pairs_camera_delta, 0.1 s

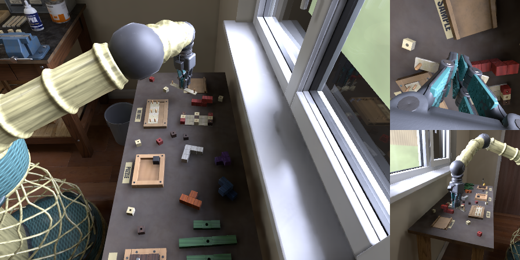R -45 -215 1139, -1 68 74, 85 39 -35, 5. Base. Camera 779, 1 -68 -73

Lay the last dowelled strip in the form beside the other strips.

position x=-16 y=+14 z=-13 rotation rx=-0.1 ry=+6.4 rz=+6.9 grip=-5 | base forward=+0 left=+0 turn_left=+0.0
